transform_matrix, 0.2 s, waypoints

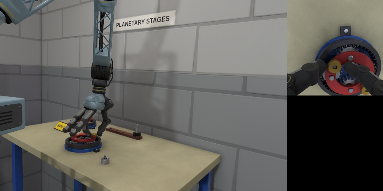R 581 -76 67, -9 5 -100, -89 44 10, 31, tips 0 -28 176, 30 122 159, 0 26 178, -30 123 159. Base. Camera -239 -569 348, 94 31 -11, 32 -95 5
matrix: -0.440 -0.894 -0.087 0.581 -0.898 0.438 0.049 -0.076 -0.006 0.099 -0.995 0.067; gripper: 0.031; thumb: 0.000 -0.028 0.176; index: 0.030 0.122 0.159; middle: 0.000 0.026 0.178; ring: -0.030 0.123 0.159
base: 0.000 0.000 0.000

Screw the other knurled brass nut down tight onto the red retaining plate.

matrix: -0.416 -0.898 -0.148 0.582 -0.910 0.409 0.072 -0.076 -0.004 0.164 -0.986 0.065; gripper: 0.030; index: 0.030 0.126 0.156; ring: -0.030 0.125 0.156
